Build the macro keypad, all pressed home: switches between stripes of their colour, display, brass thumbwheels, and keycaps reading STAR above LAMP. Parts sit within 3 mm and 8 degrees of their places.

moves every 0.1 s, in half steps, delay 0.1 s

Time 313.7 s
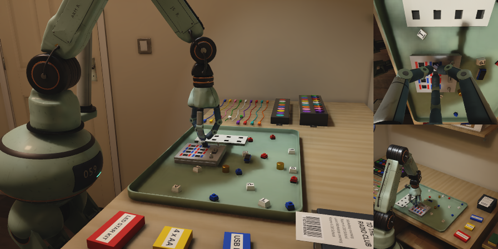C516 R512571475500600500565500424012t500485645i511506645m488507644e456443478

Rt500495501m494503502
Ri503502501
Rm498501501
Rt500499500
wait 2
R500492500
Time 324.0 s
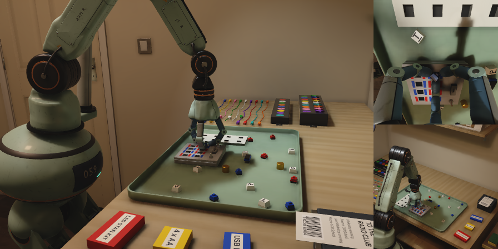C516 R512581476500600500565500424019t500483633i515509633m485509633e462447478

Rt500499500i496498500m501500500
Ri496498500
Rt500500499i499500499m501499499
Rt500503499i498499498m504497498
Rt500504498i497498497m505497497
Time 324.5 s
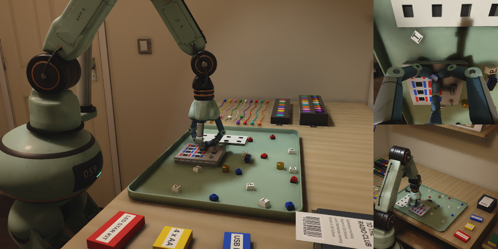C516 R512581476500600500565500424015t500483632i512507632m486508632e462447478

R500500500
R500498500
R500494500
R500492500t500502500m503498499
R500490500t500501500i498500500m502498499
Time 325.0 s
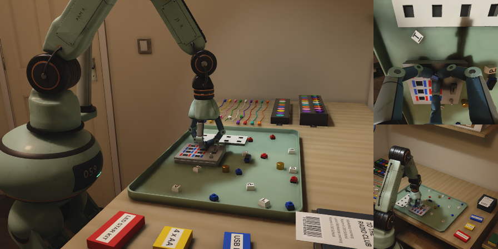C516 R512580476500600500565500424012t500485631i512506631m488508632e461447478

R500486500
R500482500
R500482500i498500499
R500482500
R500482500
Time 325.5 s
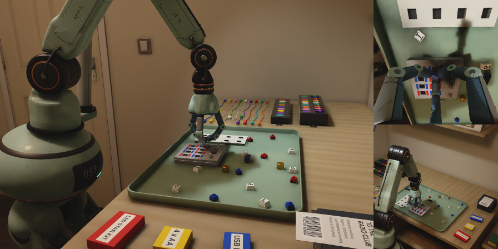C516 R512576476500600500565500424013t500484632i512506632m488508632e459445478

R500482500
R500490500
hold
R500500500
hold
R498500499
R495500493
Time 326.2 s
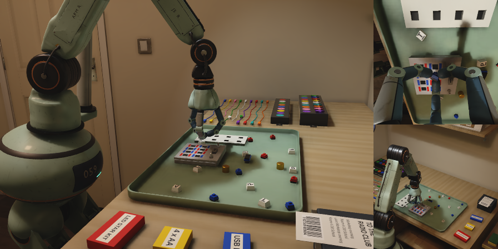C516 R512573476500600500565500424013t500484632i512506632m488508632e457443478

R492500488
R485500475
R476500460i498501499
R469500449
R466500444
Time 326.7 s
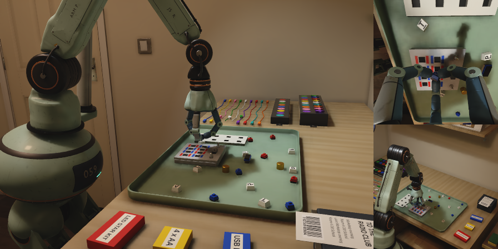C516 R508573470500600500565500424013t500484632i511506632m488508632e455442476

R464500440
R464500440
R461500440
R464500440
R467500445t500502499m503498498
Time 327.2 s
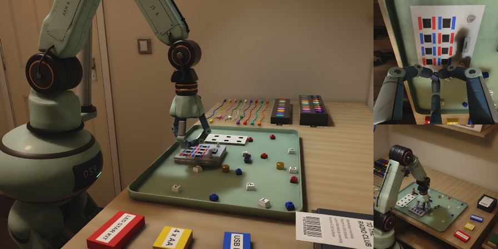C516 R498573454500600500565500424013t500485632i511507632m488508632e449440470

R471500453
R478500467
R488502480
R495512491m503497498
R500526497499498502500
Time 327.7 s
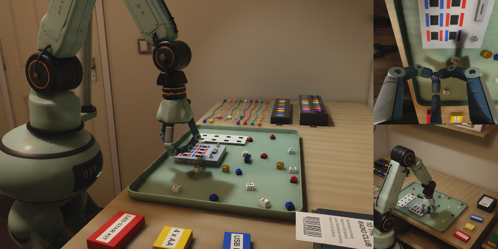C516 R492573443500600500565500424012t500485632i511507632m488508632e447439466

R500532500
R502532501
R500526500
R500520500
R500512500
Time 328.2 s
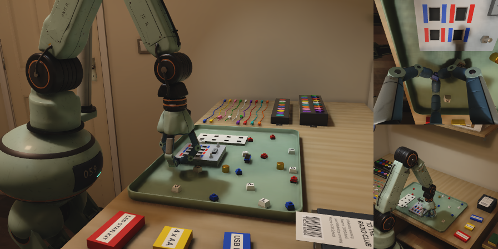C516 R491581443500600500566500425012t500485632i511507632m488508632e452443463

hold
hold
hold
R499500502
R499502502501502498500
R500504503
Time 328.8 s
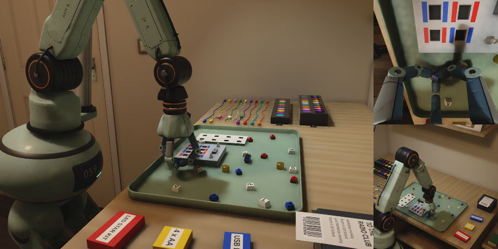C516 R491582443500600500565500424012t500485632i511507632m488508632e453444463

R500506500
R500506500
R500504500
R500504500
R500504500
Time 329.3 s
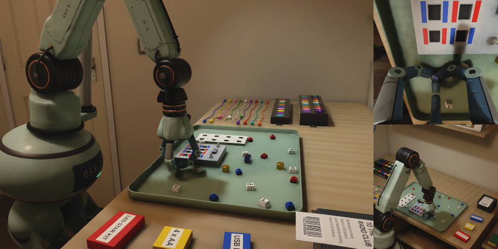C516 R491584443500600500565500424012t500485632i511507632m488508632e454445463

R500504500
R500504500
R500504500
R500504500
R500504500
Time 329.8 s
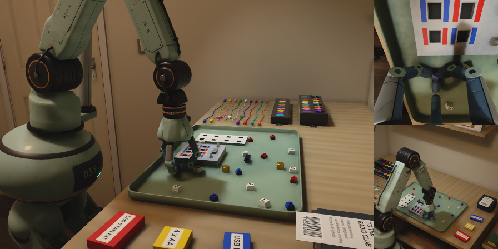C516 R491585443500600500565500424012t500485632i511507632m488508632e455445462

R500500500
Rm504498497
hold
hold
hold
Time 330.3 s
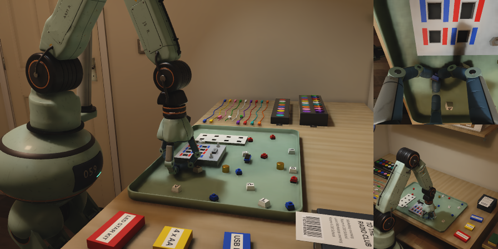C516 R491585443500600500565500424012t500485632i512507632m488508632e455445462

hold
Rm503498498
Rt500501500i499500500m501499499
Rt500499500i501500500m499500500
Rt500497500i502501500m498501500
Rt500495500i504503500m496502500
Rt500492500i508505500m492504500
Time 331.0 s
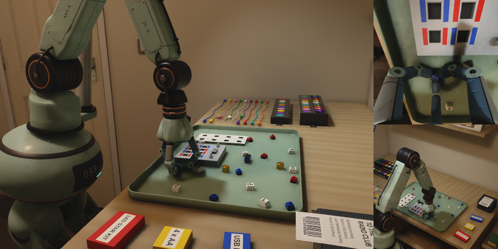C516 R491585443500600500565500424014t500484632i513507632m487509632e455445462

hold
Rt500496501m495502501
Ri503501501
R500498500
R500490500
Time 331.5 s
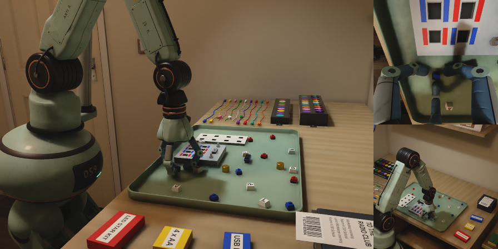C516 R491585443500600500565500424031t500476633i520512632m480512632e455445462

R500484500
R500488500
hold
hold
R500500500
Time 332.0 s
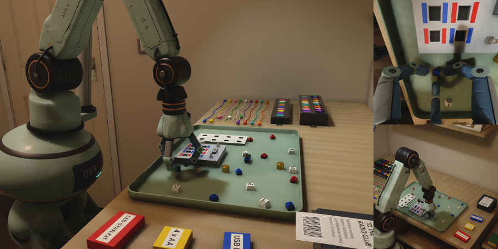C516 R491582443500600500565500424032t500476633i521512633m479512633e453444463

hold
R500498500
R500488500499500502500
R500476500
R500472500
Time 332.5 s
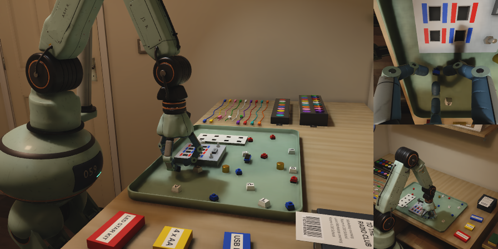C516 R491581443500600500565500424032t500476633i521512633m479512633e453443463

R500472500
R500472500
R500472500
R500472500
R500472500
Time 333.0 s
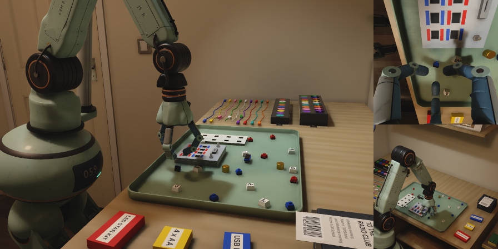C516 R491573443500600500565500424032t500476633i521512633m479512633e447439466

R500472500
R500472500
R500484500
hold
hold
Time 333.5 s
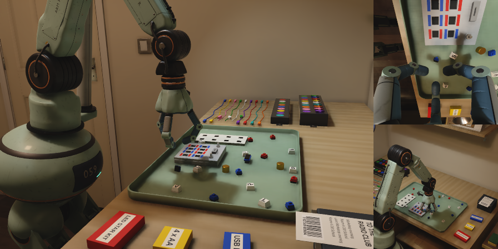C516 R491567443500600500565500424032t500476633i521512633m479512633e442437468

hold
Rt500499500m499500500
Rt500493506i506504506m494503506
Rt500478513i521513514m479512514
Rt500459515i534520515m466520515
Rt500451508i540523509m460523509
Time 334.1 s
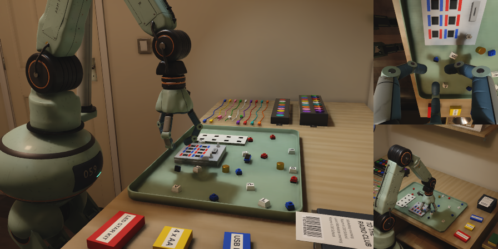C516 R491567443500600500565500424046t500469639i527516639m473516639e442437468

Ri530517501m470517501
Rt500480498i519511498m481511498
Rt500493498m491505498
Ri504502499
Rt500505500i495497500m505497500
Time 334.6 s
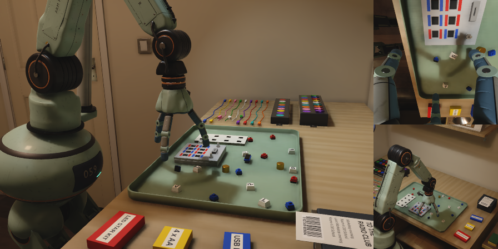C516 R491567443500600500565500424142t500418647i570541647m430540647e442437468

Rt500515500i490494500m510494500
hold
Ri492495499m508495499
Rt500505499i491495499m509495499
Rt500504500i491495500m509495500
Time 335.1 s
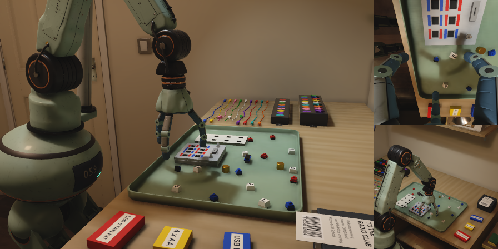C516 R491567443500600500565500424119t500433647i559534647m441534647e442437468

Rt500505500i490494500m510494500
Rt500506500i490494500m511494500
Rt500507500i490494500m510494500
Rt500508500i490494500m510494500
Rt500508500i490494500m510494500
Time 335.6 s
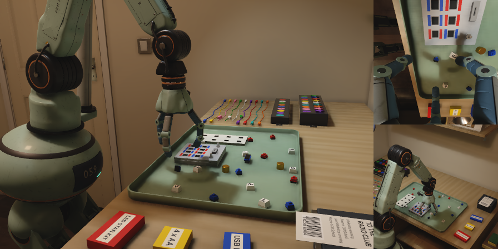C516 R491567443500600500565500424091t500442647i544526647m456525647e442437468

Rt500508500i490494500m510494500
Rt500508500i490494500m511494500
Rt500510500i489494500m511494500
Rt500512500i489494500m511494500
Rt500512500i489494500m511494500
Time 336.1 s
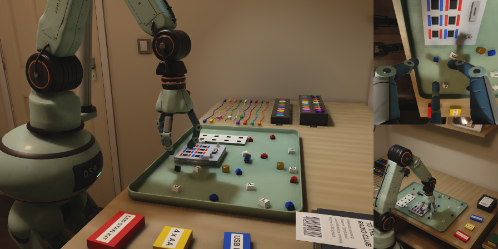C516 R491567443500600500565500424059t500455647i530517647m471517647e442437468

Rt500512500i494496500m505497500
Rt500512500i495497500m505497500
Rt500512500i496498500m503498500
Rt500502499i496498499m504498499
Rt500504498i491495497m509495497
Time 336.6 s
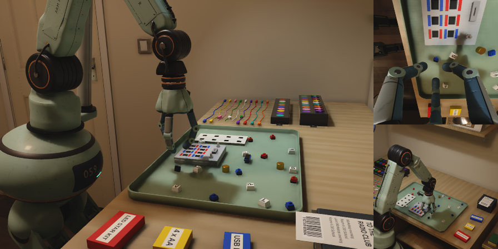C516 R491567443500600500565500424032t500474647i520512647m480512647e442437468

Rt500502499i498499499m502499499
Rt500506499i496497498m504497498
Rt500506499i497498498m503498498
Rt500502501i503502501m497502501
Rt500499501i501501501m499501501
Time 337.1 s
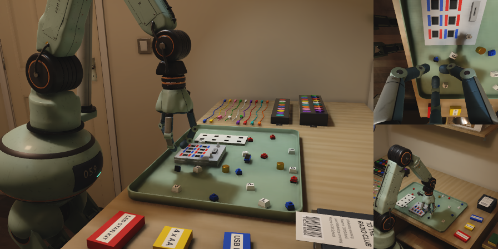C516 R491567443500600500565500424019t500479645i514508644m486508644e442437468

Rt500501500i498499500m502499500
Rt500500501i503502502m497502502
Rm497502501
Rt500499501
Ri502501500
hold
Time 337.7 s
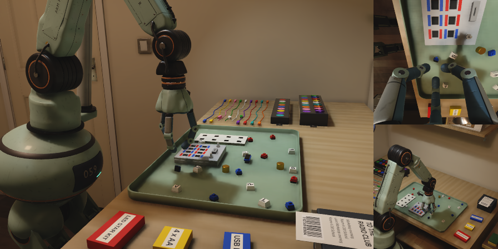C516 R491567443500600500565500424027t500478647i518511647m482511646e442437468

hold
R500514500t500501500
R500528500501500498500
R500532500
R498530499
R500524500
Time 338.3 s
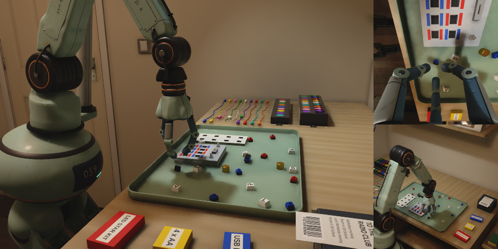C516 R491571443500600500565500424027t500479647i519511646m481511646e446439467

R500520500
R500510500
hold
hold
hold
hold
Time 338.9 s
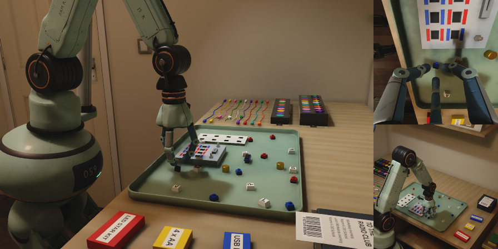C516 R491576443500600500565500424027t500479647i519511646m481511646e448440465

hold
R500500500499496502500t500497500i502501500m498501500
R498500499499484502500
R498502499500470500500t500497500
R498502496500450500500
R498500496500436500500
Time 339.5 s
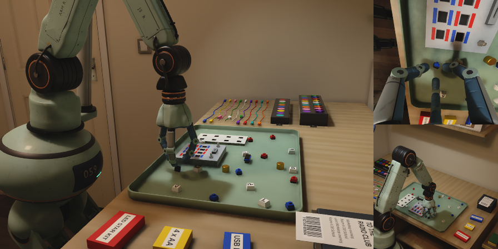C516 R491576443500600500577500436031t500476647i520512646m480512646e449441465

R498502496500432500500
R497506495500438500500
R497508497500454500500
R498508499500474500500
R500516500500488500500
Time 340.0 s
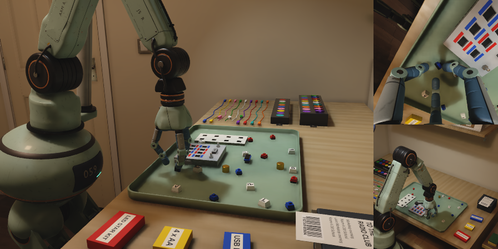C516 R490577442500600500599500484032t500476647i521512646m479512646e449441464

R500524500
R500522500
R500514500
R498504496500500500500
R495498493
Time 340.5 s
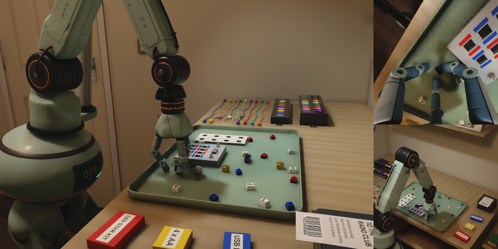C516 R490582442500600500599500487032t500476647i521512646m479512646e452443463

R495496493
R495496493
R495494493
R494494492
R494494492
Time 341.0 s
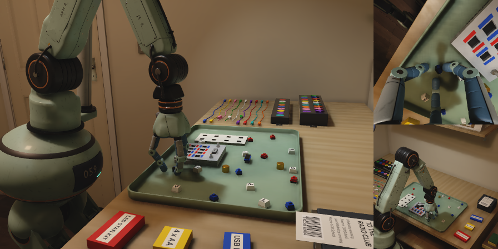C516 R489580440500600500599500487032t500476647i521512646m479512646e451443462

R495496493
R495496493
R495496493
R497494495
R498490499
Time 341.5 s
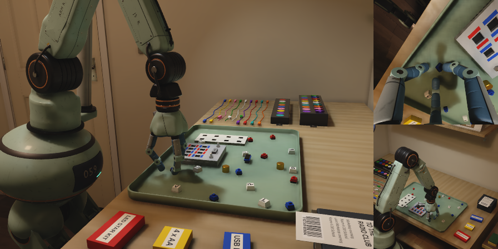C516 R487579438500600500599500487032t500476647i521512646m479512646e450442462

R503488505
R506488508t500501500
R508492509t500504498i495497498m504498498
R507496511t500503500i498499500m502499500
R505498507t500503499i496498499m503498499
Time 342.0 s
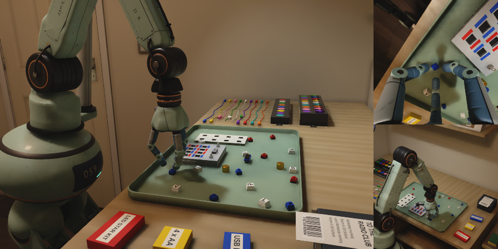C516 R489576439500600500599500487028t500478646i519511646m481511646e448441463

Rt500504499i495497498m505497498
Rt500501500i499500500m500499500
Rt500503499i496498499m503498499
Rt500498501i503502502m497501502
Rt500498501
hold
Rm499501501
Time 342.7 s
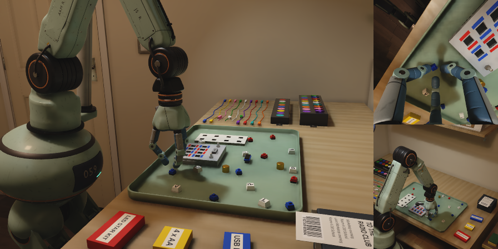C516 R489576440500600500599500487023t500480646i517510646m483510646e448441464

R500500500500494500500
R501502496500466500500
R503506490500438500500
R505510488500430500500
R503512490500436500500
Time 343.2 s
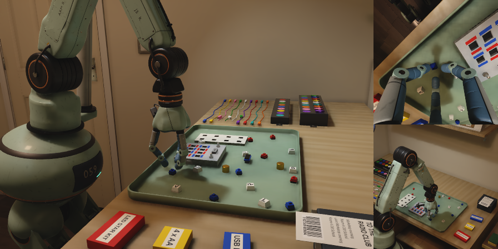C516 R489577439500600500599500512026t500479646i518511647m481511647e449441463

R502518494500462500500
R501522498500488500500
R500518500
R500510500
R499506502
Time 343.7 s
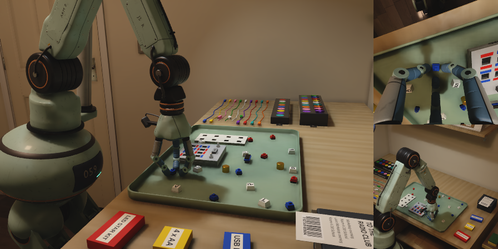C516 R490581437500600500591500541026t500479646i518511647m481511647e452444461

hold
hold
hold
Rt500510500i492495500m509495500
Rt500503499i496498498m505498498
Rt500506497i492495496m509495496
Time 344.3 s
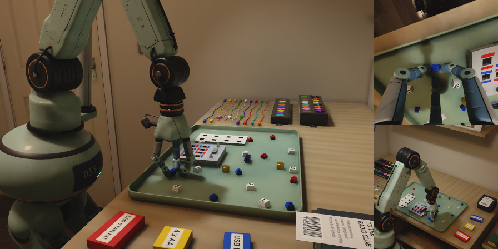C516 R490582437501600500591499541021t500483647i516509647m482510647e452444461

Rt500505498i492495497m509495496
Ri495496499
hold
R500498500i497495498
R501492498502500501500
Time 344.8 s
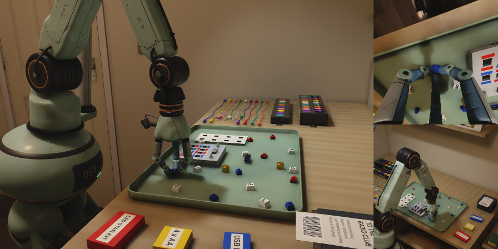C516 R490582437500600500591500541009t500486646i512508646m492504643e452444461

R500480500t500505498i496494497
R502462501500502500500
R507458511500512500500
R514470527500526500500
R528484548499548502500
